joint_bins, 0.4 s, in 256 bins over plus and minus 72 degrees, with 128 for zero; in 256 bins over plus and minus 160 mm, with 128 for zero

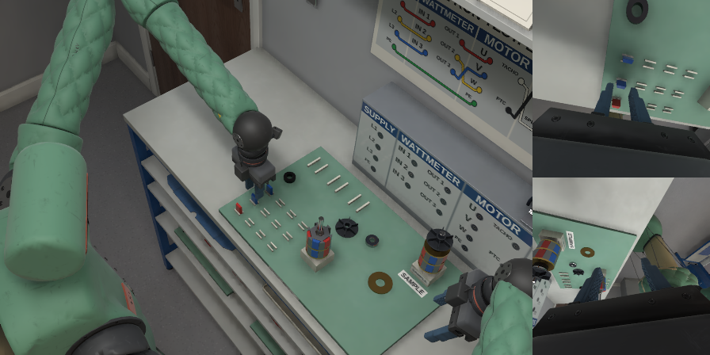R joints -36 112 47 107 136 -94 88, 618 -424 211, -27 37 -89, -81 -59 0, 68. L joints 128 40 -122 132 -72 68 -93, 543 106 67, 0 0 -100, 11 -99 0, 28. Torso joints 512. Camera 94 -678 1246, 33 53 -78, 85 -53 0

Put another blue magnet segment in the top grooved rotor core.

128 128 128 128 128 128 128 158 125 128 127 129 124 126 130 66 128
